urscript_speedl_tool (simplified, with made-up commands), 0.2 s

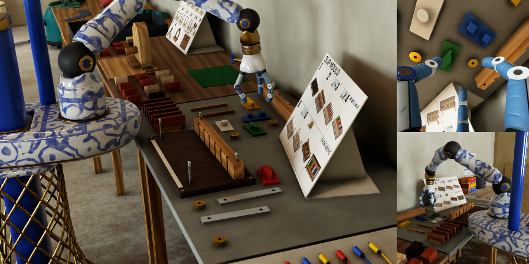R 149 669 1962, 9 100 3, 97 -10 24, 75, tips 0 -45 147, 39 23 147, -40 23 147. Base. Camera 1638, -2 37 93, 100 7 0

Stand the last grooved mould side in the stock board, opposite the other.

speedl(in_tool([0.188, 0.188, 0.028, -0.11, 0.01, 0.04]), a=5)
rq_move(122)
set_thumb([0.000, 0.000, 0.000])
set_index([0.000, 0.000, 0.000])
set_middle([0.000, 0.000, 0.000])
set_base([0.000, 0.000, 0.00])
